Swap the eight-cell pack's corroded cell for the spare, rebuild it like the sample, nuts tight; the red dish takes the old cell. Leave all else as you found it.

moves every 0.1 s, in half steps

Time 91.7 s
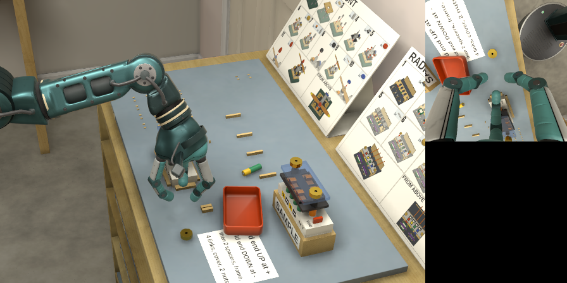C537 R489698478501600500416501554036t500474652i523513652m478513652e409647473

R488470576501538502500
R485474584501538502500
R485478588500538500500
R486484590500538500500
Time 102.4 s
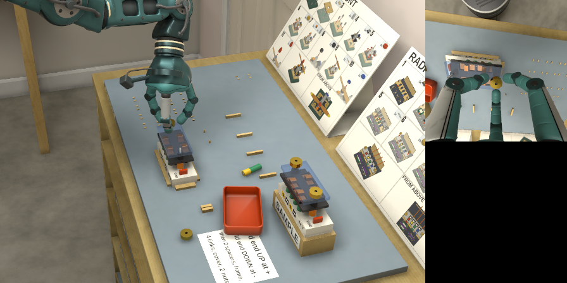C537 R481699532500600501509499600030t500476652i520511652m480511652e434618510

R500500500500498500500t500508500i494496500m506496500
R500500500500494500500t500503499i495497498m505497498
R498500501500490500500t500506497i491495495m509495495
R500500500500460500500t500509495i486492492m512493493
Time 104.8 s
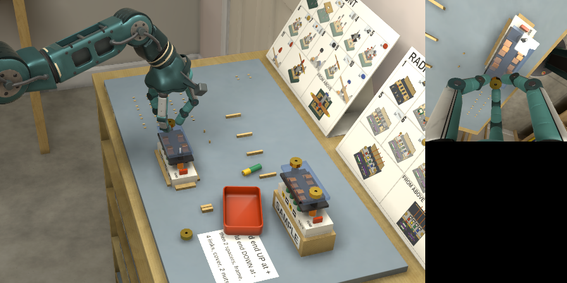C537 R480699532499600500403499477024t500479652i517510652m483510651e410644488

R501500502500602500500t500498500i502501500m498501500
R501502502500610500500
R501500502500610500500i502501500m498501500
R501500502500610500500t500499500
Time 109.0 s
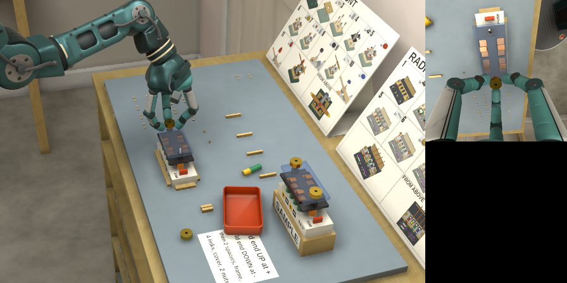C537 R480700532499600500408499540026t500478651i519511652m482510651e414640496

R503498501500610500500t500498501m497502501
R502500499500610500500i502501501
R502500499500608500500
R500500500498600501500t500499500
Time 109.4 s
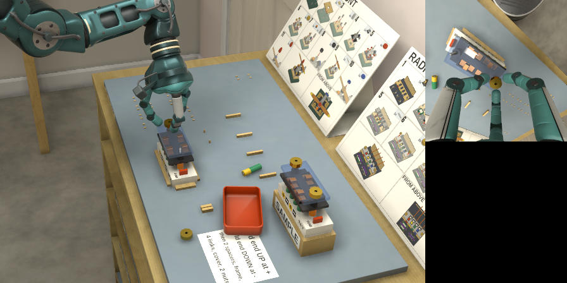C537 R480699532500600501466499594031t500477652i521512652m479512652e425629506

R501500502498590501500
R500500500500556500500
hold
hold
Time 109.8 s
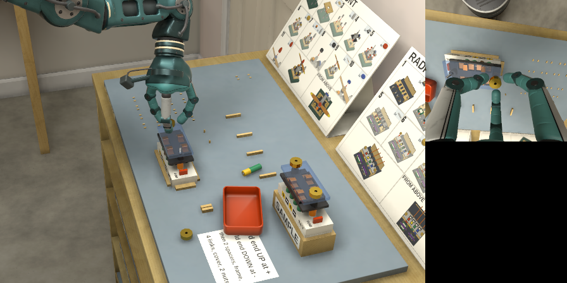C537 R481699532500600501509499600031t500476652i521512653m479512652e434619510

R497500499500500500500
R500500500
hold
hold
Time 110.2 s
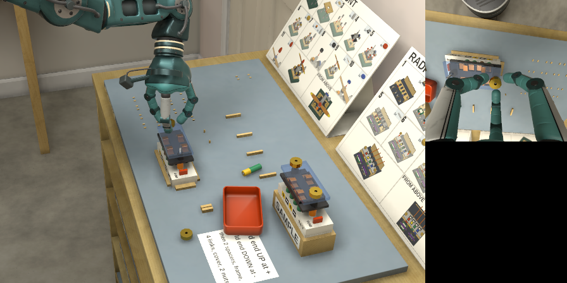C537 R481699532500600501509499600031t500476652i521512653m479512652e434618510

R500500500t500502500i497498500m502499500
R499500498500498500500t500508500i492496500m507496500
R497500499500494500500t500504500i497498499m503499499
R498500501500482500500t500504498i493496497m507496497
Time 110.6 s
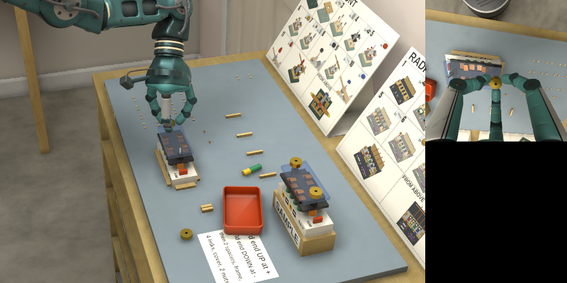C537 R480699532500600501507499600022t500481652i516510653m483510652e433619510

R501500502501448502500t500507496i489494494m510494495
R500500500500412500500t500510495i487493493m512493494
R500498500500394500500m510494495
R497498499500390500500t500509496i489494494m509495495
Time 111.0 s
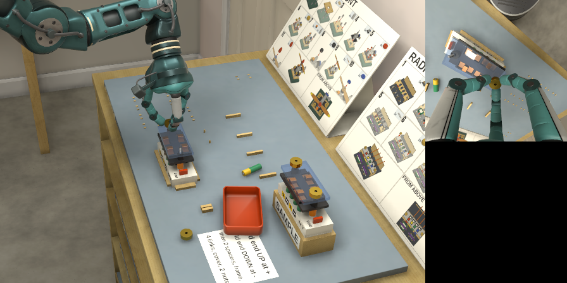C537 R480699532499600501453499588018t500481651i514508651m486508650e423631504

R499498498500390500500
R499498498501390497500
R499498498501390497500
R499498498500392500500
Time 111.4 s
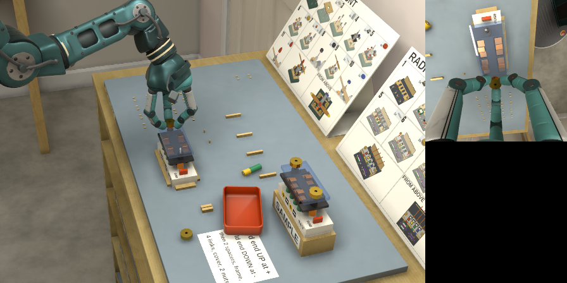C537 R480699532499600500403499526018t500481651i514508651m486508650e413642494

R502498499500392500500
R502498499502398499500
R502498499501434497500
hold
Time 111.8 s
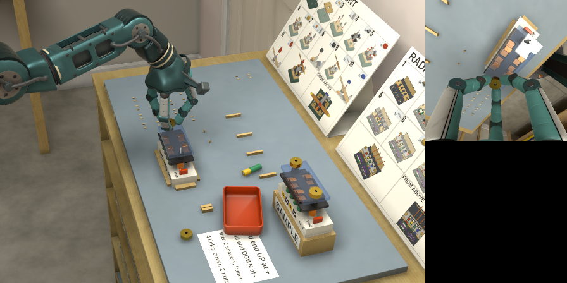C537 R480699532500600500409499460018t500481651i514508651m486508650e410645487

R500498500500496500500t500508497i492494496m507495497
Rt500506498i495495497m504496498
Ri494495497m504496498
Rt500505498i495496497m504497498
Rt500502499i498498499m502499499
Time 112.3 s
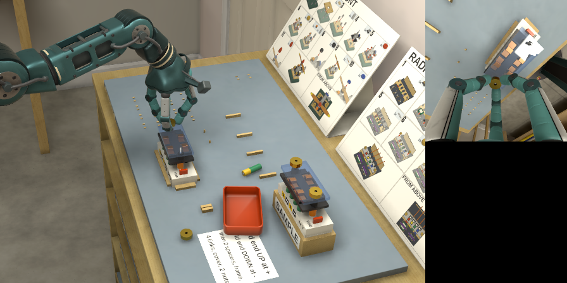C537 R480699532500600500409499458019t500481652i515509651m486508651e410645487

R501500502500502500500t500499500i501500500m499500500
R501500502500506500500
R500500500500514500500t500498500i501501500m499501500
R500500500500548500500t500497500i502501500m498501500
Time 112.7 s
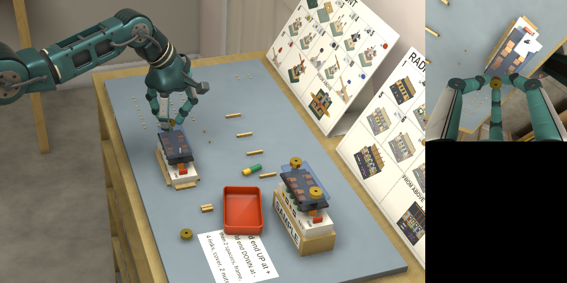C537 R480699532499600500406499467023t500479652i517510652m484509651e410645487

R500500500500586500500t500498500
R501500502500606500500
R501502502498610501500
R501500502498610501500i502501500m498501500
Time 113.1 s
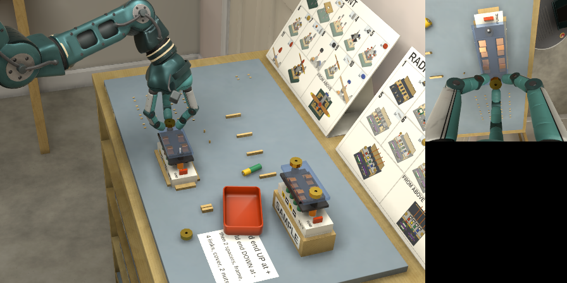C537 R480699532499600500409499542026t500477652i518510652m483510651e414641495

R501500502500610500500t500499500i502501500m497502500
R503500501499610498500i502501500m497502501
R502498499500608500500
R500498500500604500500t500499501
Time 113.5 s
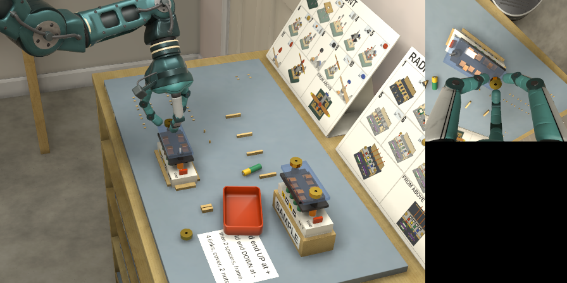C537 R480699532500600501467499595030t500477652i520512652m480512652e424630505

R502500499500600500500i501501500
R500500500498572501500
R499500498498532501500
hold
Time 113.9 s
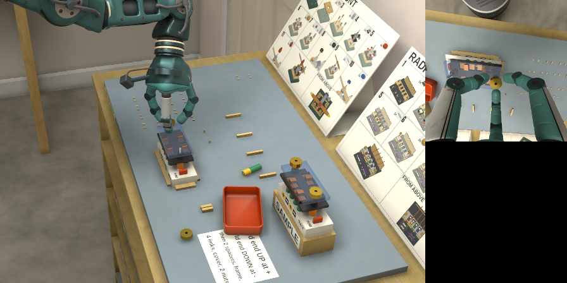C537 R481699532500600500509500600031t500476653i521512652m480512652e434618510

R497500499501500502500
hold
Rt500501500
Rt500506500i496497501m505497501
R502500499500498500500i491495501m509495501
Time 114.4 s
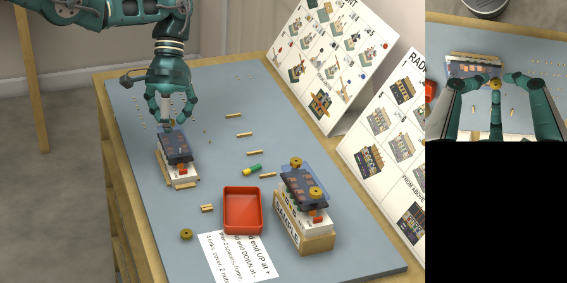C537 R480699532500600501509499600029t500478653i520512652m480511653e434618510

R500500500500496500500t500506500i491495500m505497500
R498500501500492500500t500501499i494497499m505497499
R498502501500464500500t500504498i496497497m505497497
R500502500500422500500t500508496i491495494m511494494
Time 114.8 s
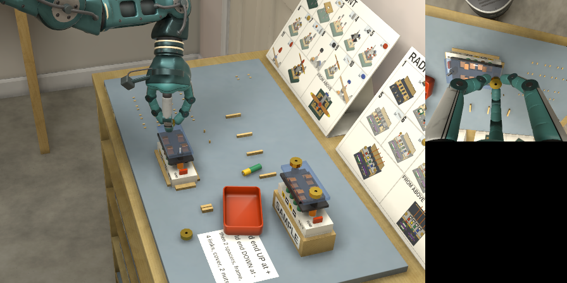C537 R480699532500600501497499600020t500480653i515509653m485509653e432622509

R500500500502398499500t500513495i486492492m515491492
R497500499502390499500t500512495
R497500499499390498500
R499500498499390498500
